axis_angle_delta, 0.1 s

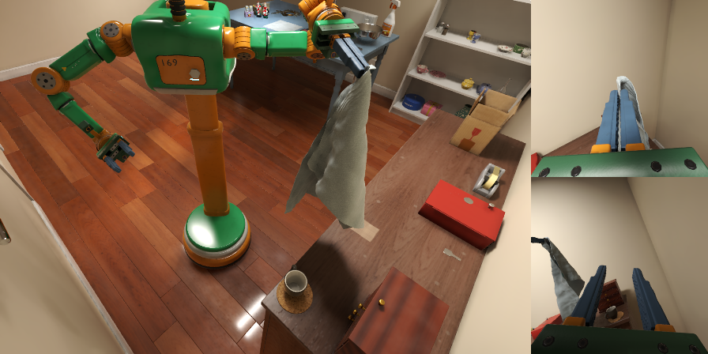R 402 -117 1079, 74 58 32, 66 -59 -46, 40. L 449 399 1349, 95 26 -18, 26 -97 -1, 3. Camera 908 200 1554, -69 6 -72, 4 100 5

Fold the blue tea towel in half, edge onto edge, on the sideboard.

right position: -0.7 0.1 0.6; rotation: -0.98 -0.20 0.10 6.0
left position: 1.4 -3.0 0.0; rotation: -0.02 0.01 -1.00 5.7; gripper: 0.3
